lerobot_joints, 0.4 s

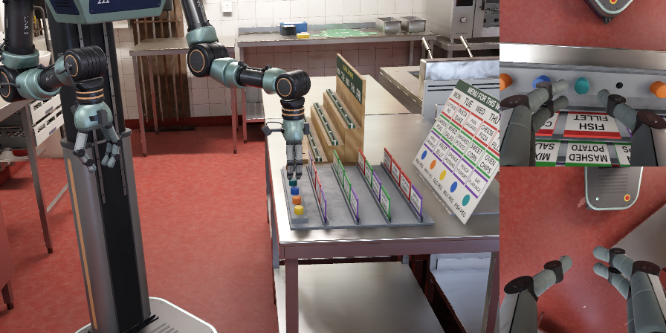R joints -24 2 133 2 -109 -90, 276 -241 169, 0 0 -100, -2 100 0, 26, tips 0 -22 146, 12 21 147, -12 21 147. L joints 16 -4 72 -4 -89 -47, 505 204 64, 0 -1 -100, -66 75 0, 36, tips 0 27 145, 12 -26 147, -12 -26 146. Torso joints 945. Base. Camera 1351 -905 594, -63 69 -35, 75 66 -4
{"right_j1.pos": -24.1, "right_j2.pos": 2.0, "right_j3.pos": 133.0, "right_j4.pos": 2.2, "right_j5.pos": -108.9, "right_j6.pos": -89.5, "right_grip.pos": 21, "right_thumb_x.pos": 0.0, "right_thumb_y.pos": -22.0, "right_thumb_z.pos": 145.5, "right_index_x.pos": 11.5, "right_index_y.pos": 21.0, "right_index_z.pos": 146.5, "right_middle_x.pos": -11.5, "right_middle_y.pos": 21.0, "right_middle_z.pos": 146.5, "left_j1.pos": 16.4, "left_j2.pos": -4.1, "left_j3.pos": 72.3, "left_j4.pos": -3.5, "left_j5.pos": -88.8, "left_j6.pos": -47.1, "left_grip.pos": 29, "left_thumb_x.pos": 0.0, "left_thumb_y.pos": 27.5, "left_thumb_z.pos": 145.5, "left_index_x.pos": 11.5, "left_index_y.pos": -25.9, "left_index_z.pos": 146.5, "left_middle_x.pos": -11.5, "left_middle_y.pos": -25.8, "left_middle_z.pos": 146.5, "t1.pos": 945.0, "forward.pos": 0.0, "left.pos": 0.0, "turn_left.pos": 0.0}

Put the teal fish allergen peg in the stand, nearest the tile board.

{"right_j1.pos": -24.1, "right_j2.pos": 2.0, "right_j3.pos": 133.0, "right_j4.pos": 2.2, "right_j5.pos": -108.9, "right_j6.pos": -89.5, "right_grip.pos": 20, "right_thumb_x.pos": 0.0, "right_thumb_y.pos": -22.6, "right_thumb_z.pos": 146.1, "right_index_x.pos": 11.5, "right_index_y.pos": 21.1, "right_index_z.pos": 146.2, "right_middle_x.pos": -11.5, "right_middle_y.pos": 21.1, "right_middle_z.pos": 146.2, "left_j1.pos": 16.2, "left_j2.pos": -3.9, "left_j3.pos": 72.3, "left_j4.pos": -3.2, "left_j5.pos": -88.6, "left_j6.pos": -47.1, "left_grip.pos": 29, "left_thumb_x.pos": 0.0, "left_thumb_y.pos": 27.8, "left_thumb_z.pos": 145.5, "left_index_x.pos": 11.5, "left_index_y.pos": -25.8, "left_index_z.pos": 146.5, "left_middle_x.pos": -11.5, "left_middle_y.pos": -26.2, "left_middle_z.pos": 146.4, "t1.pos": 945.0, "forward.pos": 0.0, "left.pos": 0.0, "turn_left.pos": 0.0}
